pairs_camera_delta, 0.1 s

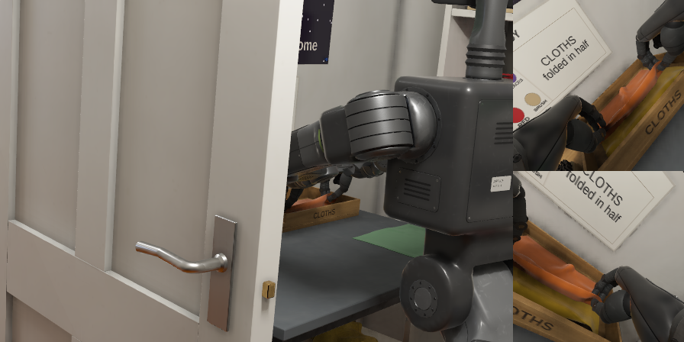R 196 68 2191, -34 83 45, -62 -55 56, 1, tips 17 43 122, 23 60 124, 6 57 124, -10 42 58, -22 40 53. L 63 88 2046, -26 82 50, 41 57 -71, 0, tips 16 -42 122, 23 -57 125, 6 -56 124, -10 -42 59, -22 -41 52. Base. Camera 537, 8 -98 -20

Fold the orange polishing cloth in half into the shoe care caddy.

R: position x=+0 y=+0 z=+0 grip=+27 thumb thumb_x=-3 thumb_y=-18 thumb_z=+2 index index_x=+0 index_y=+7 index_z=+1 middle middle_x=+0 middle_y=+11 middle_z=+1 ring ring_x=+0 ring_y=-1 ring_z=+5 little little_x=+1 little_y=-1 little_z=+5 | L: position x=+1 y=-1 z=+0 rotation rx=+0.0 ry=+0.1 rz=+0.0 grip=+28 thumb thumb_x=-1 thumb_y=+17 thumb_z=+2 index index_x=+1 index_y=-11 index_z=+1 middle middle_x=+1 middle_y=-11 middle_z=+1 ring ring_x=+0 ring_y=+2 ring_z=+7 little little_x=+0 little_y=+1 little_z=+5 | base forward=+0 left=+0 turn_left=+0.0
